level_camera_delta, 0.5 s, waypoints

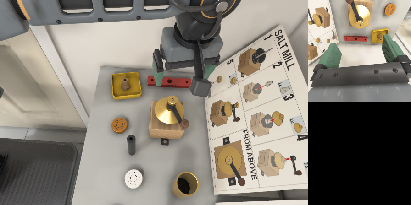R 85 340 267, 0 100 -1, -98 0 -22, 94. Camera 1380, 7 87 49, 100 -8 0

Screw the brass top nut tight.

done
